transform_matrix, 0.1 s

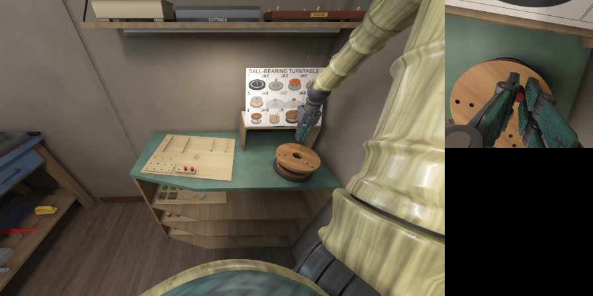R 521 -700 163, 1 2 -100, -56 -83 -2, 11. Camera 126 -41 614, 69 -36 -63, -46 -89 0
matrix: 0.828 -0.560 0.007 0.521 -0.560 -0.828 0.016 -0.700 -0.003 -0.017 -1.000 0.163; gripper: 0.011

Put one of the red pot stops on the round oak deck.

matrix: 0.828 -0.560 0.006 0.513 -0.560 -0.828 0.009 -0.727 0.000 -0.011 -1.000 0.159; gripper: 0.000
